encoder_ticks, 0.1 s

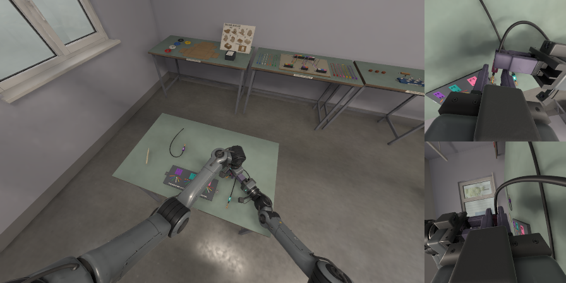R joints 37 17 -88 48 30 33 150, 591 5 96, 57 82 0, -1 0 -100, 14. L joints 35 -11 -12 55 -43 -93 22, 570 28 108, 0 0 -100, -60 -80 0, 30. Torso joints 543. Base. Camera 229 24 867, 55 19 -81, 33 -94 0
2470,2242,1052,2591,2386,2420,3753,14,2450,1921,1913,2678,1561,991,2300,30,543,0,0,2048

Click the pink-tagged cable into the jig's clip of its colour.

2470,2242,1052,2590,2386,2420,3753,0,2450,1921,1913,2678,1561,991,2300,3,543,0,0,2048
